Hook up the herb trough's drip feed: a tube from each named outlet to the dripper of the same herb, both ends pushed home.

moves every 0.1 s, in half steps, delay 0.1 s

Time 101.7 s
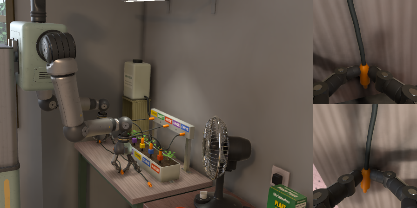C513 R466683674497600492593506536007t500489643i523587640m500513644r477589640e422615609 L423684779493600505402494479007t500512644i523413641m500488644r477415642e362612720

R490458495500492497500i500493504 L499462490503496497500i500503502m500540473r500502501
R483454494500484494500 L495460480506492492500i500503501r500504502
R475458490499476490500e543494461 L494466470508488488500
R468464489499472487500e544492457 L493472463509484483500i500501500r500503502
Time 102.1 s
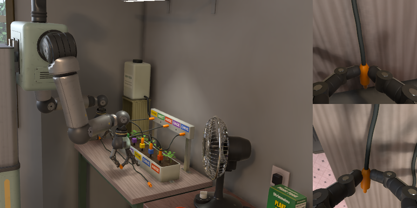C513 R463675674501600492590503544007t500489643i523579645m500513644r477587641e428614602 L423677777497600507403499475007t500512644i523419644m500488644r477417643e360614715

R467466487501468486500e541490456 L493476460509480481500i500502501r500503501
R464468487501466486500 L492480459511478479500
R465466489501466486500 L492480456511480479500
R469464490501468486500 L490480457509480478500r500502501
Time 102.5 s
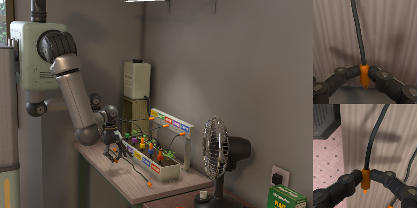C513 R455667671515599494576493565007t500489643i523578645m500513644r477587641e438612592 L422672769510598515409515461007t500512644i523422645m500488644r477421645e351616703

R471460492501468486500 L490480457508480476500
R475458493502468487500 L491480454507480478500
R479452495503466486500 L491478451507480478500e417486489
R483450496505468485500 L489478450507482478500
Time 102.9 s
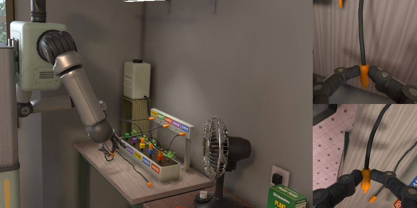C513 R450658670527596500556484581007t500489643i523578645m500513644r477587641e450606587 L420667759523594524421532449007t500512644i523422645m500488644r477422645e336615694

R487448501508468485500 L488478451505482476500
R491444502509468483500 L490476447503482473500
R496442504511470485500 L492476444501484475500
R503440506513472485500 L494474443500486476500
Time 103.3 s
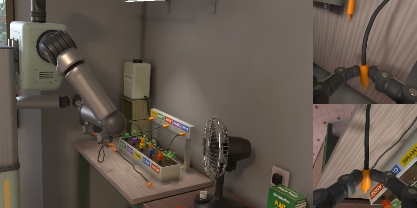C513 R448647670537592514532473591007t500489643i523578645m500513644r477587641e464598585 L419662749536588531436548440007t500512644i523422645m500488644r477423646e316610696

R510440507516474482500 L497472440498486474500
R518438511519474482500 L503468438495486474500
R526438514521474484500e553436484 L508466438494486473500
R535442517521476484500e546436476 L517464438491488473500
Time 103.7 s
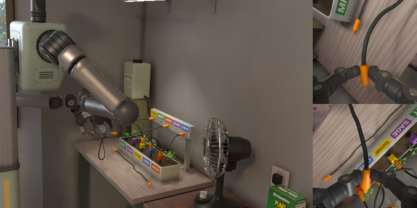C513 R451633673544583534510459591007t500489643i523578645m500513644r477587641e476586582 L419655736549581534452557433007t500512644i523422645m500488644r477423646e305604696

R547446522522478483500e535438465 L524464440490488474500
R553456525522480485500e515462448 L531466448488490475500
R555464528520480487500e481502426 L534470455485492475500
R555470528518482487500e450532413 L540472463485492475500
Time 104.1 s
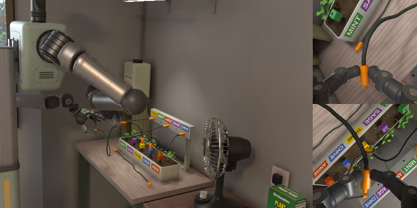C513 R461622678546571554489444582007t500489643i523578645m500513644r477587641e483573575 L425647724561573532470558425007t500512644i523422645m500488644r477423646e303602686

R558478525515484489500e447532424 L545474469485492475500
R561482522512486492500e471510451 L551476472485494475500
R566484524507486493500 L553480478485492475500
R570486528506484495500 L557482483484492474500
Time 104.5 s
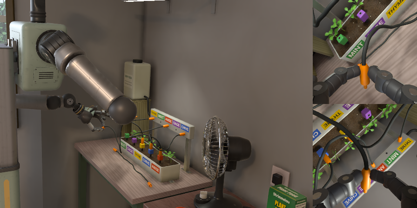C513 R474618684544561566476438574007t500489643i523578645m500513644r477587641e475579560 L436642717572564528485554417007t500512644i523422645m500488644r477423646e306604682

R574488530501482499500 L557484485484492474500
R574490530496480501500 L553486490484492474500
R578494532493478504500e535462533 L551488491484492474500
R576500533487476507500 L551494494487494474500
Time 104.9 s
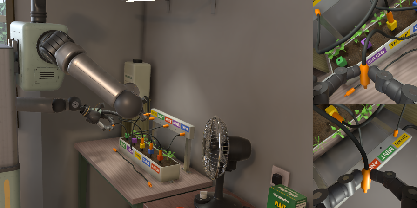C513 R491616691535561571465439571007t500489643i523578645m500513644r477587641e479573561 L449638714581552526500545411007t500512644i523422645m500488644r477423646e313607680

R572508531483476511500 L552496498486494472500
R564516528480474513500 L551498502486492472500
R549526523478474515500 L551500505487492471500
R536532519477474516500 L549502504487492471500
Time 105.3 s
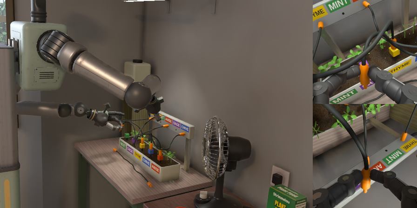C513 R506619698516573567456445571007t500489643i523578645m500513644r477587641e486566572 L462638714589537526513534407007t500512644i523422645m500488644r477423646e320610680

R523536514478476517500 L546502506488492473500
R518536511479476516500 L545502508490494471500
R514536509481478515500 L544504506490496471500
R512530508484482515500 L541504506491496476500
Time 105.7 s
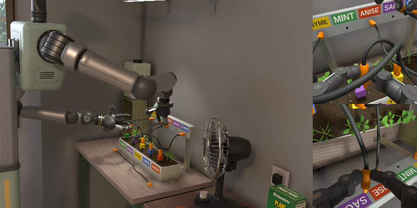C513 R512628701494583555449450570007t500489643i523578645m500513644r477587641e491562589 L473638716594519528524521405007t500512644i523422645m500488644r477423646e329613679

R507522505488486511500e507476564 L529502505492496483500
R503512503493490507500e505476544 L518500502495498488500
R500504500 L506498500
L499498499500500497500
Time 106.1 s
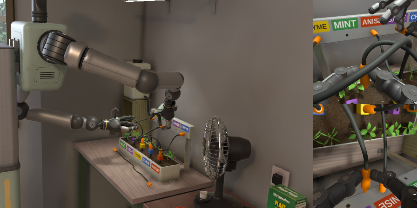C513 R513633702483586547446452569007t500489643i523578645m500513644r477587641e492558601 L479639717595510530528513405007t500512644i523422645m500488644r477423646e337614679

R497498497499500499500
hold
hold
hold
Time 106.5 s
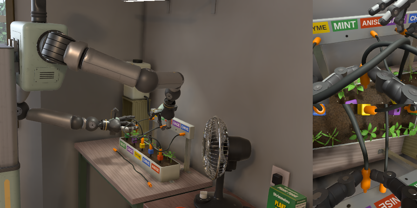C513 R513633701483587547446452569007t500489643i523578645m500513644r477587641e492557602 L479639716595509530528513405007t500512644i523422645m500488644r477423646e337614679

R497500503 L497500503
hold
hold
L497500503
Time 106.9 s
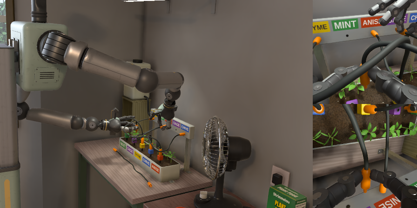C513 R513633702483587547446452569007t500489643i523578645m500513644r477587641e492557603 L479639717595509530528513405007t500512644i523422645m500488644r477423646e337615679

R506502497 L495506507
R516506496 L494514514
R527510494 L493524522500500503500
R533512494 L493530528
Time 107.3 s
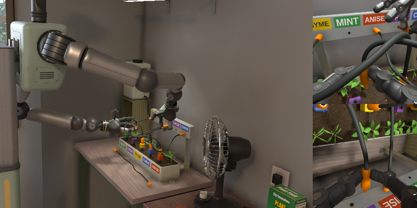C513 R516634701483587547446452569007t500489643i523578645m500513644r477587641e492557603 L478641719595509530528513405007t500512644i523422645m500488644r477423646e337615680

R530510494501502499500 L492528527
R520506495 L494518520499500501500
R509502495 L494508508
R501498499
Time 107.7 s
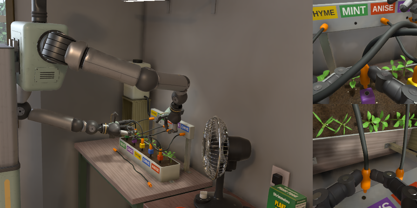C513 R522637700484586547446452569007t500489643i523578645m500513644r477587641e492557606 L477647724595511530528513405007t500512644i523422645m500488644r477423646e338615684

hold
hold
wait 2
L500498500
L499498499
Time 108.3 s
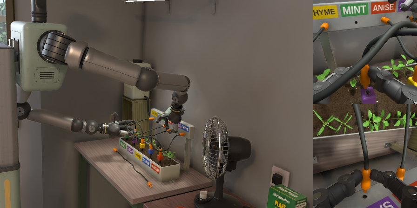C513 R523637700484586548446452569007t500489643i523578645m500513644r477587641e492556607 L477647724595511530528513405007t500512644i523422645m500488644r477423646e338615684

hold
hold
hold
R504498502 L497506497499500499500
R511496506 L496512496
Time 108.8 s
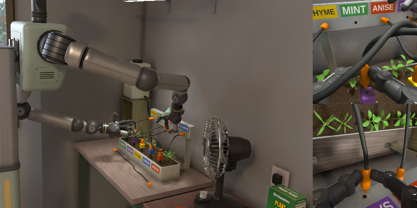C513 R523637700484586548446452569007t500489643i523578645m500513644r477587641e492556607 L477647724595511530528513405007t500512644i523422645m500488644r477423646e338615684

R511498509 L499514499
R507502507 L501512501
R505500506 L500510500
R507496505 L497510500
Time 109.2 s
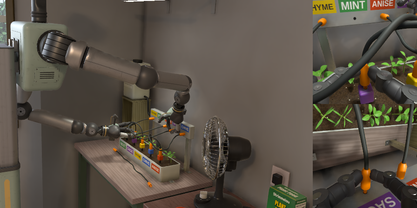C513 R525637702484587547446452569007t500489643i523578645m500513644r477587641e491555611 L478650723595510530528512405007t500512644i523422645m500488644r477423646e339615684

hold
hold
hold
R506496503500500497500 L499508501499500501500
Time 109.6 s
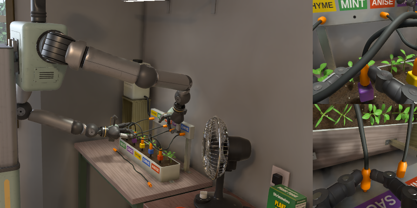C513 R526637702484587547446452569007t500489643i523578645m500513644r477587641e491555613 L477651723595510530528512405007t500512644i523422645m500488644r477423646e339615684

R511496503 L497514500
R513496505500502497500 L497518500498500504500
R515496508 L496522501
R518496511503502497500 L499524501
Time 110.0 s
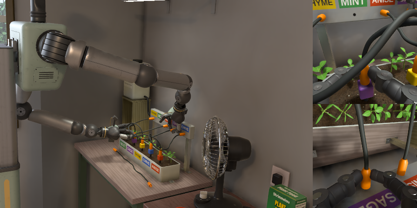C513 R527637702485587547446453569007t500489643i523578645m500513644r477587641e491554614 L477652723595511530528512405007t500512644i523422645m500488644r477423646e339615684

R521496511 L499526501498500504500
hold
hold
R508498506 L499516501498500504500
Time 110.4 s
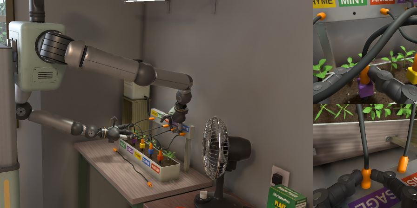C513 R528636703485586548446452569007t500489643i523578645m500513645r477587641e490554617 L477652723595511530528512405007t500512643i523422645m500487644r477423646e340616684

R503498503 L499508501500500503500
R497498500500500500500 L497500500500500500500
R494500497 L497494500
R493498498 L499492499501500499500
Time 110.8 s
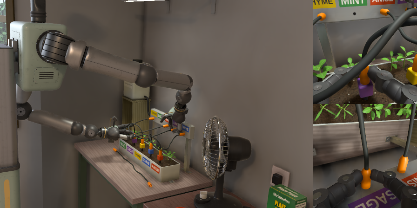C513 R528636703485586548446452569007t500489643i523578645m500513645r477587641e491554615 L477652723595511530528512405007t500512643i523422645m500488644r477423646e339616684

hold
R494498497
hold
hold
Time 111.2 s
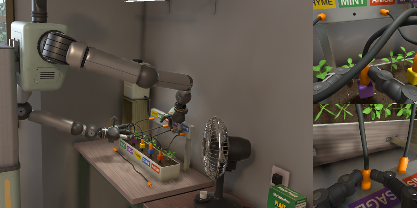C513 R528637703485586548446452569007t500489643i523578645m500513645r477587641e491555613 L477652723595511530528512405007t500512643i523422645m500488644r477423646e339615683

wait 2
R496498498t500521489m500468482 L497496500m500539474r500499499
Rt500507497m500488496r500501500 Lt500481490i500494497m500530484r500493496
R497498500t500499500m500500501 L497498500t500497498i500483490m500509497r500486492
R497498500497500500500m500500499 Lt500509501i500483490m500494502r500481489
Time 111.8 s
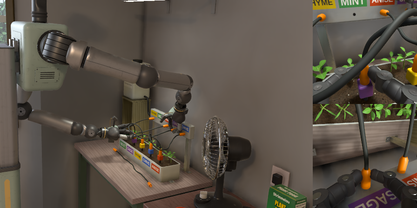C513 R528636703485586548446452569009t500488644i523578645m500514645r477587641e491555613 L477652723595510530528512405007t500512643i523419644m500487645r477419643e339615683

R499496499m500500499 L496498498500502500500t500510501i500487491m500491502r500483489
R499494496499500499500t500500499m500500499 L493500498t500510501i500489491m500490502r500488491
R499488493499500499500t500498500m500502500 L486502497499502501500t500506501m500494501
R502474487t500496500m500503500 L473500492t500502500m500499500r500497497
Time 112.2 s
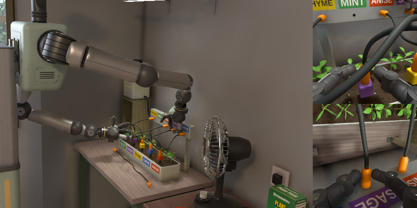C513 R528636702485587547445453570012t500486644i523578645m500516645r477587641e491554614 L476652723595510529528512405025t500522645i523401632m500479647r477399631e338615684

R504458480t500496500i500502499m500503500 L458500487
R497440476504500504500t500494501i500513493m500503501r500508495 L437498479
R484426471511502509500t500495501i500517490r500511492 L419498474r500497497
R466420466518506516500t500495501i500517489 L406498472503500500500e423474490
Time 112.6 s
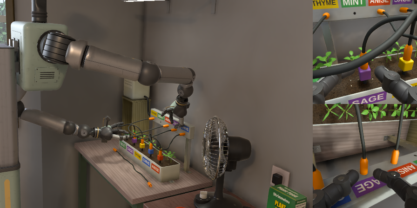C513 R528626698484586548447451569020t500482644i523585642m500520646r477591638e493551608 L465652719595511528527512405027t500523645i523398629m500479647r477400632e330614682

R447428460520506522500r500508493 L409498472504502502500
R434444452520504522500i500508493r500506495 L427500477510502505500
R423464443519504521500 L450504487518504508500
R421482434516504518500i500504496 L469506493525506512500
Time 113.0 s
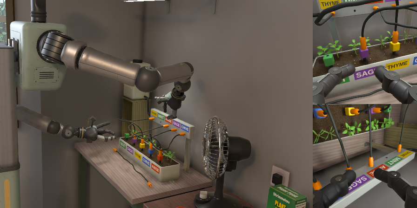C513 R516611688475575561458435563024t500478645i523599633m500520646r477601630e494553587 L448652714595512528526519405026t500523644i523398629m500479647r477400631e313607679

R421494429514502515500i500502498 L482506498529506517500
R420504424507500510500e462510396 L484508501532506517500
R421510423e463492404 L484508501532508517500
R424514420499498501500i500502498e461484411 L486508502532508517500
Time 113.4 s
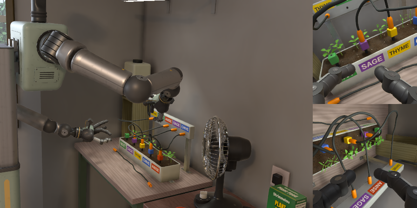C513 R500611673470568566465427559025t500478645i523597634m500520646r477602629e486559562 L444654713595518527517542411026t500523644i523398629m500479647r477400631e309605682

R426518419493498498500e461484422 L487508504535506517500
R433524421488496492500e461476428 L487508504533506516500
R437532422486496488500 L487508504532508517500
R444544427484498485500 L488508505532508517500
